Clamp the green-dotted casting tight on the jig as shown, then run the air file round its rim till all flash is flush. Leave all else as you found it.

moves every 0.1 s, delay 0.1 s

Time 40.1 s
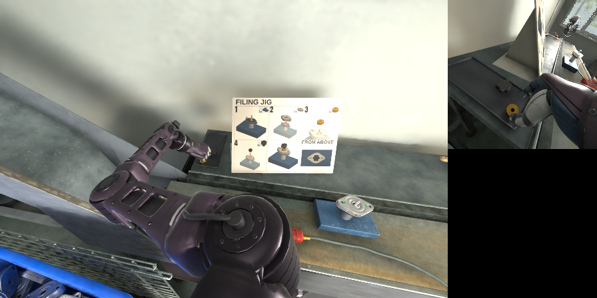C542 R477634386501594534600500496023t513515605i513563605m505536562r492534555l482533550e446586304 E428542

R502510501i500501500
R502510501501500500500
R501508500e502502502
R501507500
R501505499
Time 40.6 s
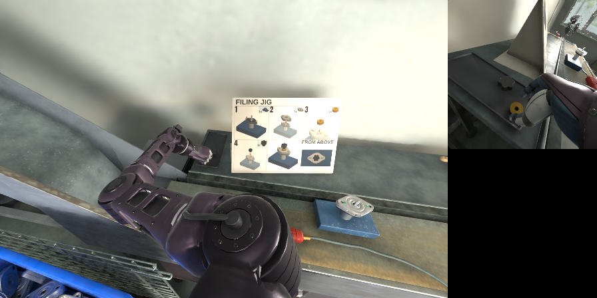C542 R478639387501594534600500496024t513514605i513564605m505537562r492534556l483533550e448587305 E428542

R502504499
R502502499
R503502499
R502502499
R502502499
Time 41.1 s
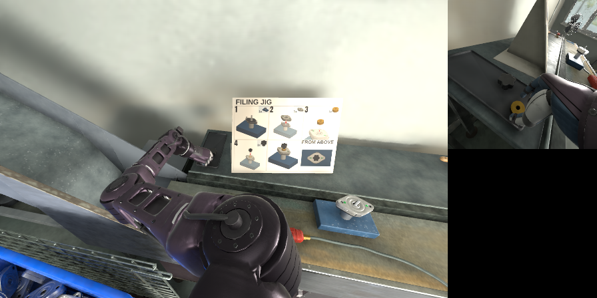C542 R479641387501594534600500496024t513514605i513564605m505537562r492534556l483533550e448589305 E428542

R501501499
hold
R500500499
Rt500501500
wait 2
Rt500505500i500495500
hold
Rt500506500i500495500
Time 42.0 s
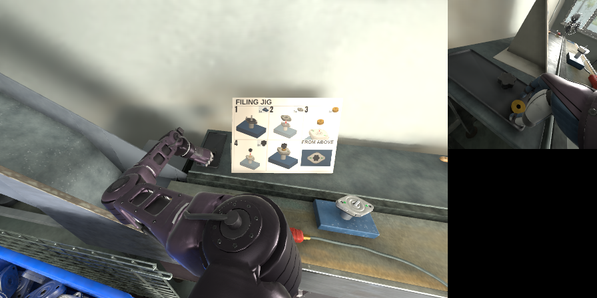C542 R479641387501594534600500496020t513516605i513561605m505537562r492534556l483533550e449589305 E428542

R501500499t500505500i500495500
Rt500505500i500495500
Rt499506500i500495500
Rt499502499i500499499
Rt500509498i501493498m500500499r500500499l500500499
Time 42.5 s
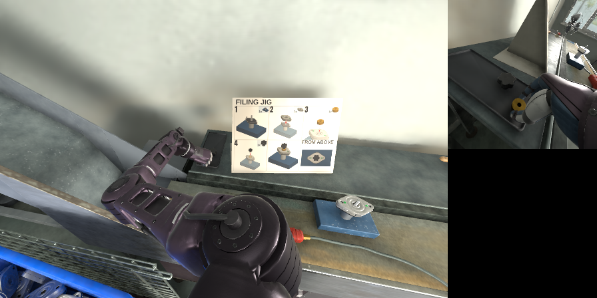C542 R479641387501594534600500496015t514520605i513557606m505537562r492534556l483533550e449589305 E428542

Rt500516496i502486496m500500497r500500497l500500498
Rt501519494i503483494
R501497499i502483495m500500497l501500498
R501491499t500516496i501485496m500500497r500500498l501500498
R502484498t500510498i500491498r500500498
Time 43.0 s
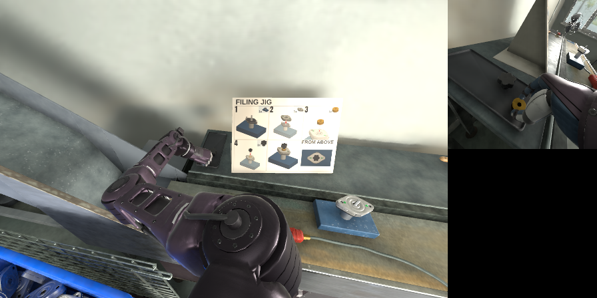C542 R479641387501594534600500496012t513522604i513556605m505537559r492534553l483533548e448588305 E428542

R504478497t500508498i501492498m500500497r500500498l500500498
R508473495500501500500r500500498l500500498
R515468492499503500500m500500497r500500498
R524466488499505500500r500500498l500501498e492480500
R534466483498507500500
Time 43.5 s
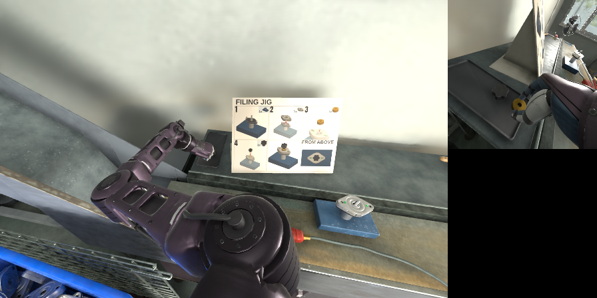C542 R483629385502594534600500494013t513521604i512556605m505537555r492533550l482533545e445582304 E428542

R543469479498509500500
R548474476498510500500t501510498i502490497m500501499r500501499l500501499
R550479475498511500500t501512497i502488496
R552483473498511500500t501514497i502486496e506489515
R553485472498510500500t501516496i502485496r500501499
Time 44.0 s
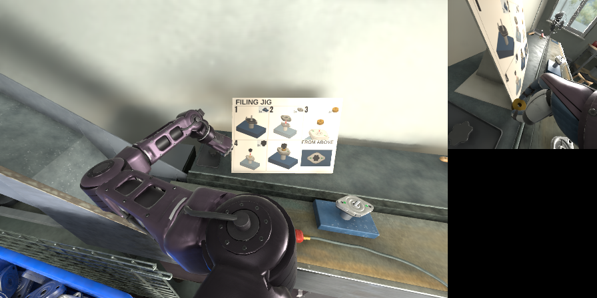C542 R505616375506595530598500478013t513521604i513556605m505538553r492534548l482534543e445575308 E428542

R553487471499509500500t502518495i503484495
R552488470499508500500i503482494
R551489470499507499500t502518495r499501499
R552490469500507499500t502515496i502485495
R551491469500507499500t501513497i502487496m500500499e521492526
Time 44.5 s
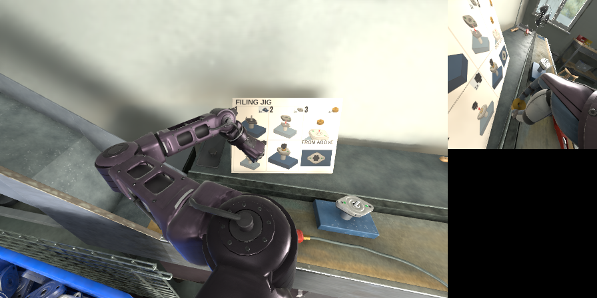C542 R534610359510596527593500464013t513522604i513556605m505538553r491536547l482535543e450572318 E428542

R551492468501506500500t501512497i502488497e524491528
R550492467501506500500t501514496i502487496
R551493467501505499500t501512497i502488497
R550493466501505499500t501514496i502486496
R551494466501505498500t500508498i501492498
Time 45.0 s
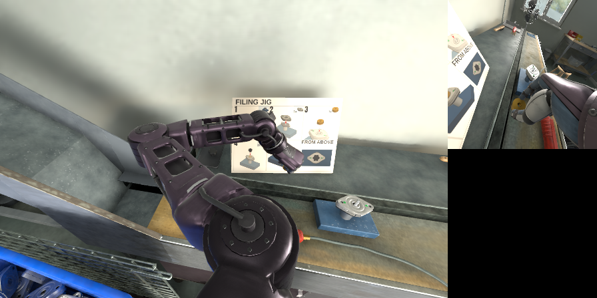C542 R557607346513595527590501456013t513521604i513556605m505538552r491536547l482535543e465568332 E428542

R550495466501505499500t500510498i501490497
R550496466501504499500t501512497i502488496
R549497467501504499500t501514497i502486496
R546498468501504498500t501516496i502485496
R541500471501504498500t502518495i502484495e551500510
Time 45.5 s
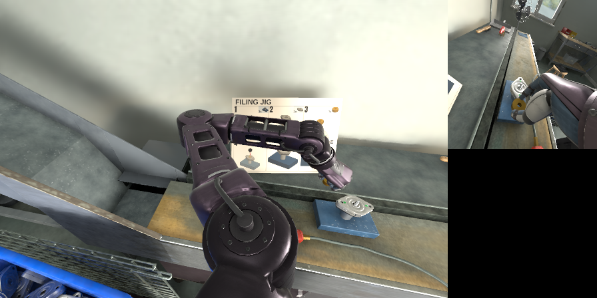C542 R584605328516595528586500449013t513521605i513556605m505538552r491536547l482535543e491567344 E428542

R534503477501503499500t502518494i503482494
R527505481501503499500
R520508486
R513510490
R507509494501501499500t501515496i501484495
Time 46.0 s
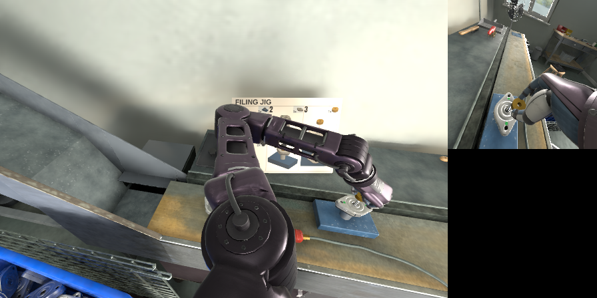C542 R597608320518594528584500446013t513522604i514556605m505538552r491536547l482535543e508566346 E428542

R503505497t501509498i501490497
Rt501507499i501491498
Ri501492498m500500501
hold
Rt501509498
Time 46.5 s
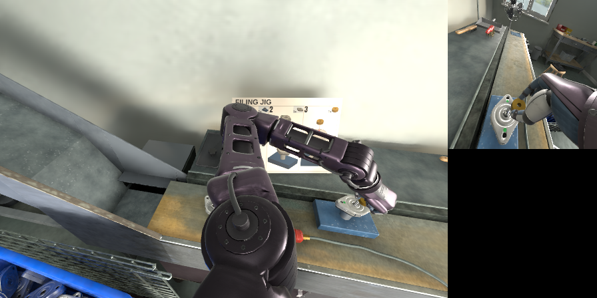C542 R598610320519594529584500445014t514520605i513556605m505538553r491536547l482535543e509566346 E428542

hold
hold
hold
R498500499
R497500499
hold
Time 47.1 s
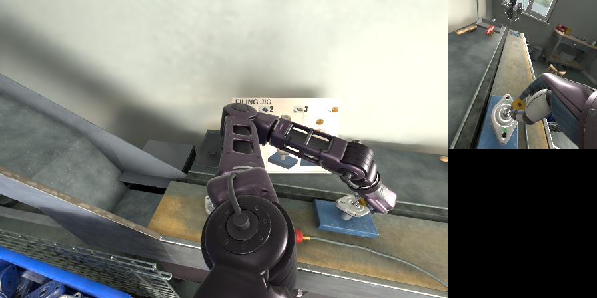C542 R598610320519594529584500445014t514521605i512556605m505538553r491536547l482535543e509566346 E428542

hold
hold
R501501506
R502503511
R502505511
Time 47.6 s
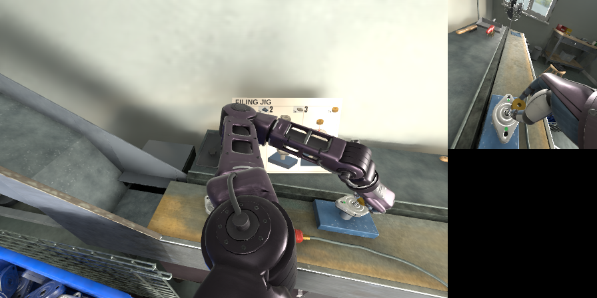C542 R599611322519594529584500445014t514521605i512556605m505538553r491536547l482535543e508566346 E428542

R501506507500500500500
R500506502
R499505500t499509498
R499505499
R499505500
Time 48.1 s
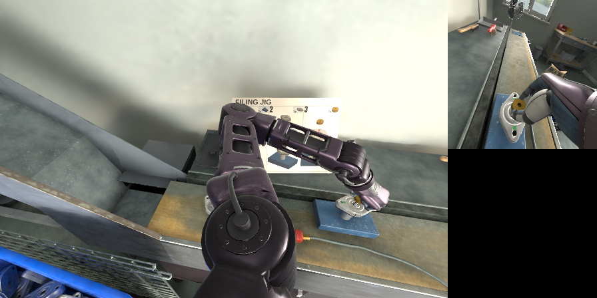C542 R599614324519594529584500445014t513521605i512556605m505538553r491536547l482535543e508566346 E428542

R499505499
R499506499
R499507499
R499508499
R498507499
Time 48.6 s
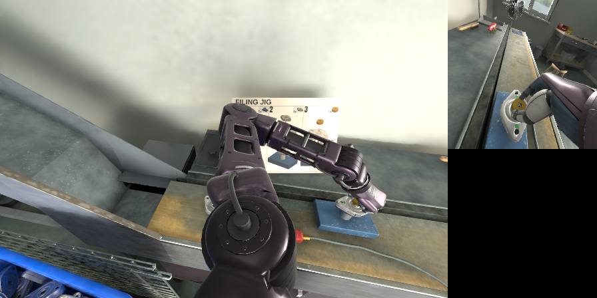C542 R599617324519594529584500445014t512521605i512556605m505538553r491536547l482535543e508566346 E428542

R499506499
R499504499
hold
hold
hold
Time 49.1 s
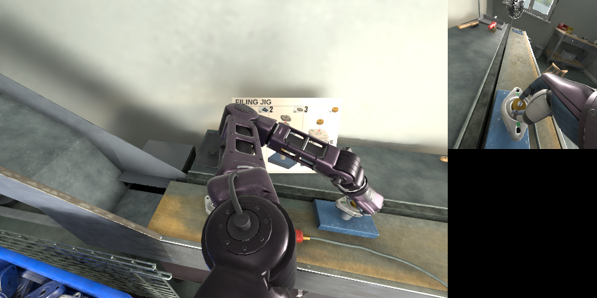C542 R599619324519594529584500445015t513520605i513557605m505538553r491536547l482535543e509566346 E428542

hold
Rt501504499i501496499
Rt500499500i500499500
Rt500498500i500502500
Rt500496500i500504500
Rt500490500i500511500m500499502r500500501l500500501
R499500500t500489500i500511500m500500505r501497503l500499503
Rt500490500m500500505r500499505
Rt500497500m500500505r500499503l501499505
R499500499t500501500i500502500m500499504r500500502
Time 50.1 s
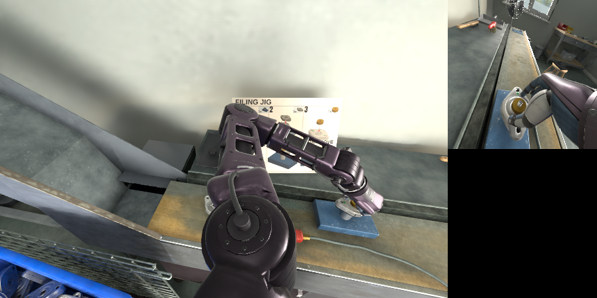C542 R599619324519594529584500445032t513508605i513568605m505537558r491534551l482533546e509566346 E428542

Rm500499504r500501503l501499503
R499496499r500500504
R498488500t500507500i500494500m500500501r500500502
R494480502t500511499i501489499m500500498r500500499l500501498
R489476505501500499500t500515498i501485498m500500497l500500498
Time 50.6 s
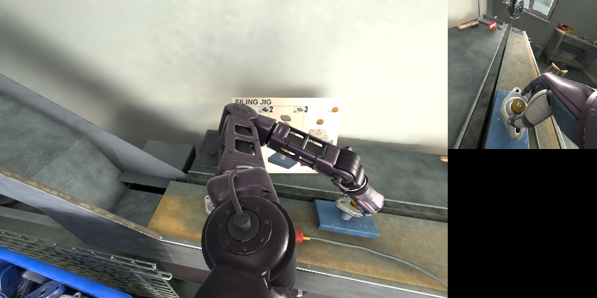C542 R598615324519594529584500445023t513515605i513564605m505536562r492534554l482533549e507566346 E428542

R481477509502500499500t500496500i500504500m500500501r500500501l500500501
R473479514503500498500e466505496
R464482519504500497500e452506493
R456487524504499497500e445504488
R451493527505499497500
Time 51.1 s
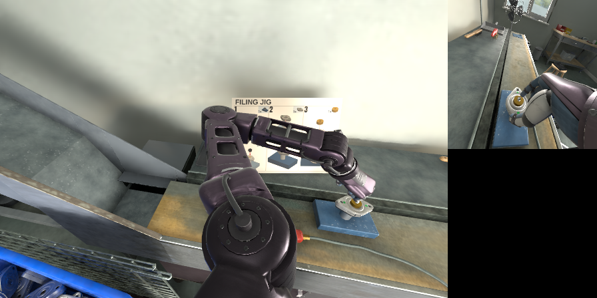C542 R584606332522591534584500445028t513511605i513567605m505536563r492534555l482533550e488567343 E428542

R450498527505500497500
R450502527505500497500
R449504527505499497500
R450505527505499496500
R449506527505499497500e455501464
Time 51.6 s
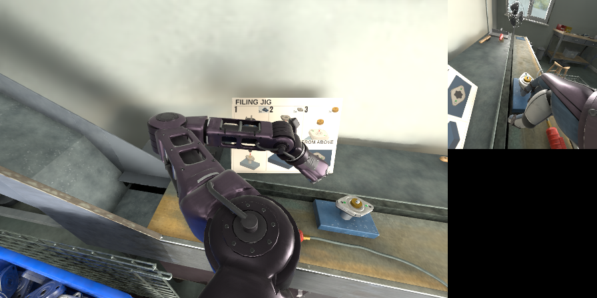C542 R562606344526587541584500446029t513511605i513568605m505536563r492534555l482533550e460565329 E428542

R450506527505499497500
R450507528505499498500
R451507528504499498500
R451507528504499498500
R450508527503499498500
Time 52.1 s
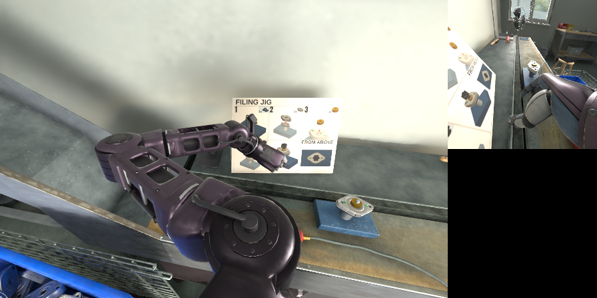C542 R537610358530583547585500447029t513511605i513568605m505536563r492534555l482533550e445570311 E428542

R451508527503499499500
R452508527503498499500
R451509528502497500500e496510488
R452509528501497500500e499507494
R452509528501496500500e501505499
